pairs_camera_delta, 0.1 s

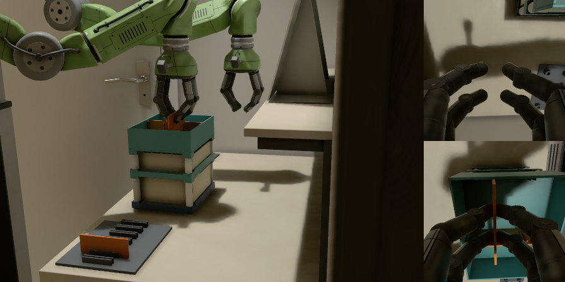R -82 -58 1149, -1 96 27, -96 -9 27, 0, tips 18 -6 146, 18 7 146, -18 6 146, -18 -6 146. L 81 -94 1315, 2 97 25, -95 -6 30, 15, tips 19 16 146, 18 -15 146, -18 -16 146, -18 16 146. Base. Camera 447, -2 -97 -25

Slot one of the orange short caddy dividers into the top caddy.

R: position x=+1 y=+2 z=+0 rotation rx=+0.0 ry=+0.1 rz=+0.0 grip=+1 thumb thumb_x=+0 thumb_y=+26 thumb_z=-16 index index_x=+0 index_y=-37 index_z=-27 middle middle_x=+0 middle_y=-35 middle_z=-25 ring ring_x=+0 ring_y=+35 ring_z=-25 | L: position x=+0 y=+0 z=+0 grip=+1 thumb thumb_x=+0 thumb_y=+1 thumb_z=+0 index index_x=+0 index_y=+0 index_z=+0 middle middle_x=+0 middle_y=+0 middle_z=+0 ring ring_x=+0 ring_y=+0 ring_z=+0 | base forward=+0 left=+0 turn_left=+0.0
